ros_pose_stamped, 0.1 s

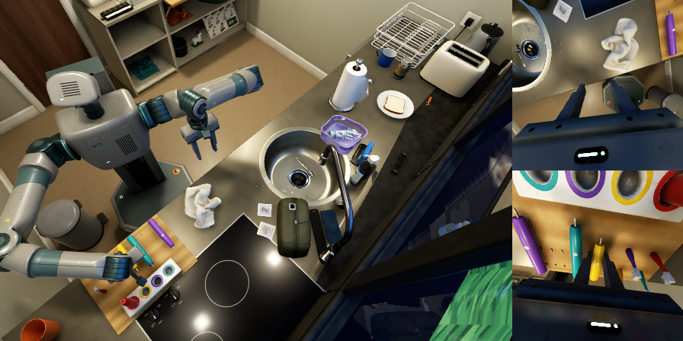R 590 -131 926, -33 -9 -94, 25 -97 0, 25. L 407 311 1118, 9 1 -100, 8 -100 0, 60. Base. Camera 996 142 2065, -39 27 -88, 51 86 4
right_pose: {position: {x: 0.5904, y: -0.1306, z: 0.9262}, orientation: {x: 0.977, y: 0.126, z: -0.173, w: 0.022}}
right_gripper: {position: 0.0248}
left_pose: {position: {x: 0.4071, y: 0.3107, z: 1.1181}, orientation: {x: -0.998, y: -0.042, z: -0.045, w: 0.003}}
left_gripper: {position: 0.0597}
base: {forward: 0.0000, left: 0.0000, turn_left: 0.000}

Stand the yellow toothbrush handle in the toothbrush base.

right_pose: {position: {x: 0.5906, y: -0.1306, z: 0.9384}, orientation: {x: 0.979, y: 0.126, z: -0.158, w: 0.020}}
right_gripper: {position: 0.0000}
left_pose: {position: {x: 0.4073, y: 0.3106, z: 1.1180}, orientation: {x: -0.998, y: -0.042, z: -0.045, w: 0.003}}
